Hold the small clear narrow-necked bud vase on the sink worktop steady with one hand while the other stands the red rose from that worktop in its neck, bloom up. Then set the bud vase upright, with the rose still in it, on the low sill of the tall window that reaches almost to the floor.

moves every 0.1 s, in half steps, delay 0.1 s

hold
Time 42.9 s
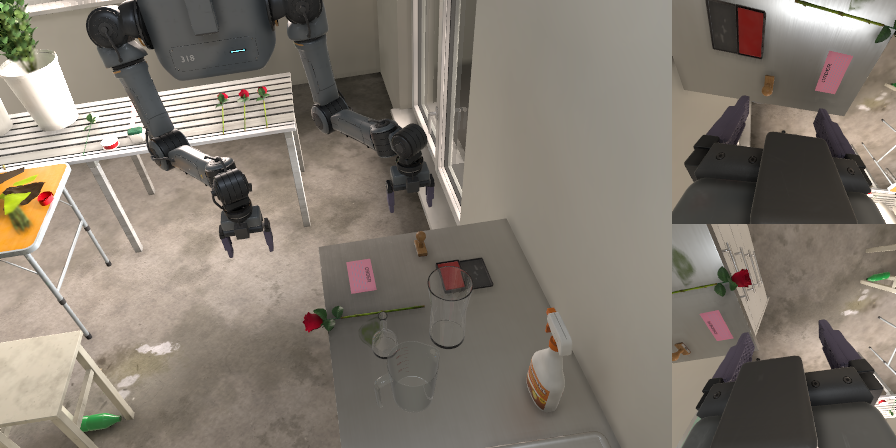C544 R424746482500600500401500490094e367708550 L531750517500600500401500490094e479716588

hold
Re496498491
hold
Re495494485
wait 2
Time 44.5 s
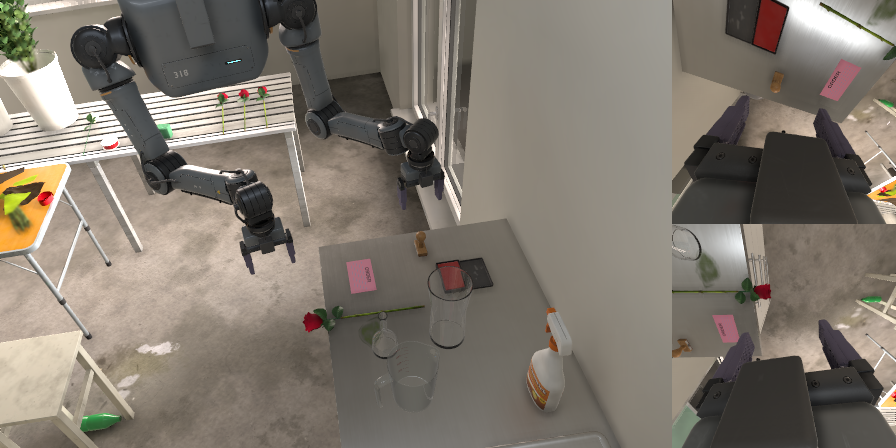C544 R442746467500600500404500470094e371707523 L539750522500600500404500470094e475716582

B553481574
B554481575
B554481575
B554481575
B551481572
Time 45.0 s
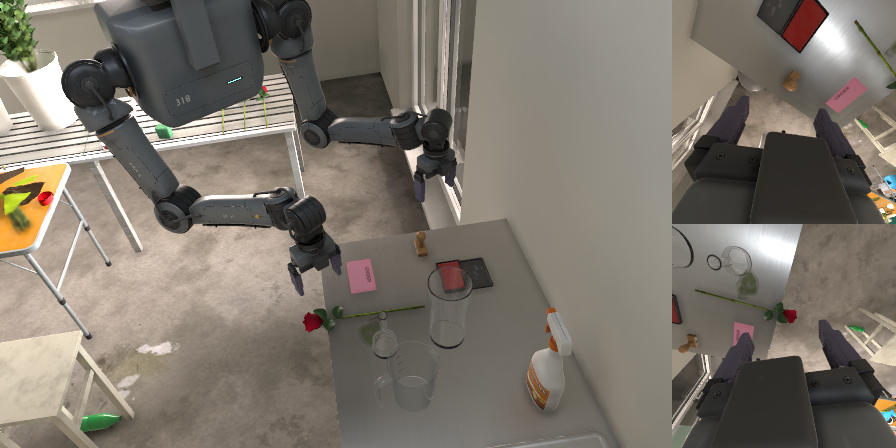C544 R472746451500600500417500444094e388707485 L550750531500600500417500444094e471716571

B547483566
B542484560
B537486552
B530488543
B523491532
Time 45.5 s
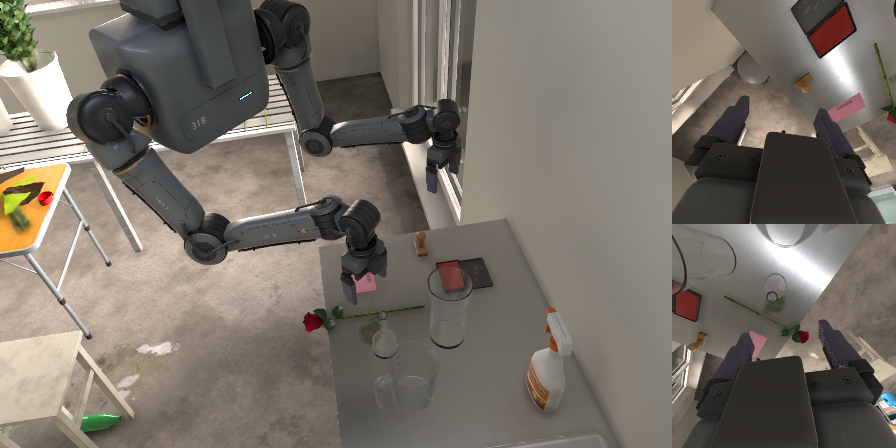C544 R500746445500600500432500427094e411707457 L557750541500600500432500427094e471716561

B515494521
B507497510
hold
hold
hold
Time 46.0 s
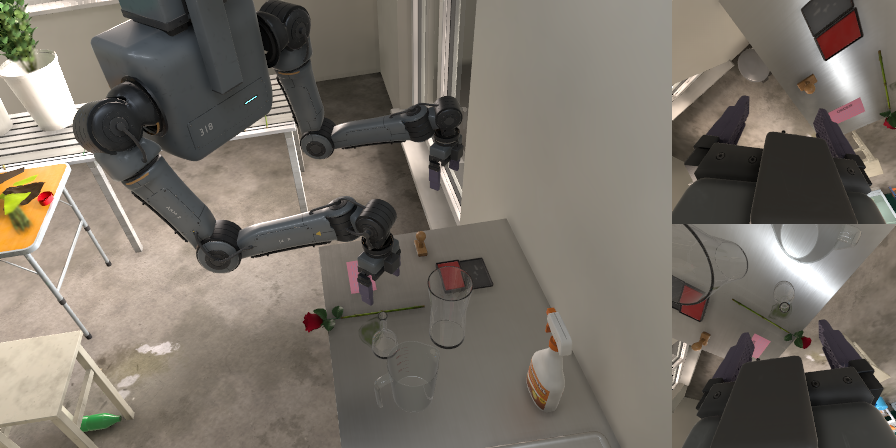C544 R506746445500600500436500423094e419707450 L558750544500600500436500423094e471716559

hold
R497504496495498497466 L494506493502506498460
R492508491488496492500 L487514484503514495460
R484514483481490486500 L472526473504528491460
R479520476473486479500 L461536461505542487500
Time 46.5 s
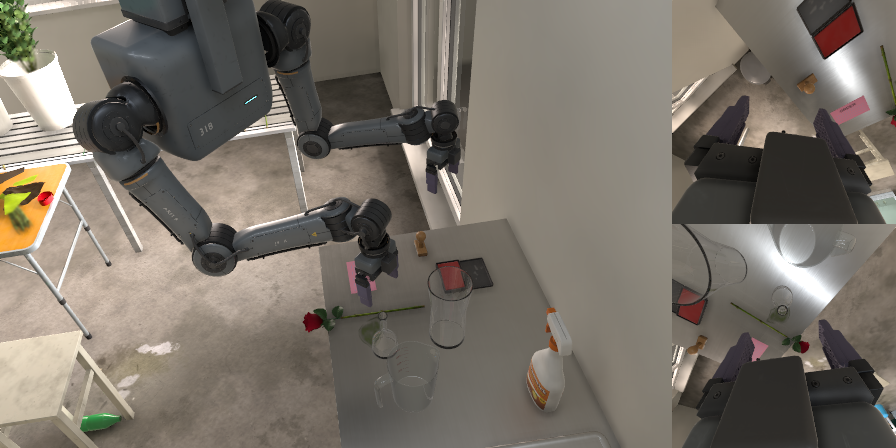C544 R505747443504600494438498422094e417708449 L556752541503600502430503428094e469716559

R471526469465478470500 L451546449509552486500
R468528464465472466500 L444550438511560485500
R465530466470466465500 L439550433510564488500
R465530470477462466500 L437548429511566492500
R471526477486462472500 L434548428509566494460
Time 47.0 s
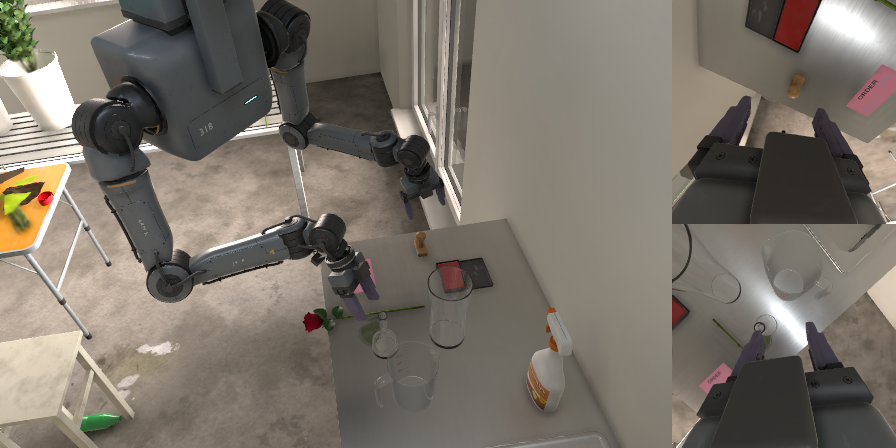C544 R496755435537588471458488410060e392712436 L541765525517598505405518476082e456715571

R478520484497464474500 L437548429505568495470
R482518491506468478500e417508564 L441548430503568493500
R483520497511470482500 L441550432502568491500
R488520502516472478500 L443548432503568493500
R489524515520474476500 L441546432503568495500
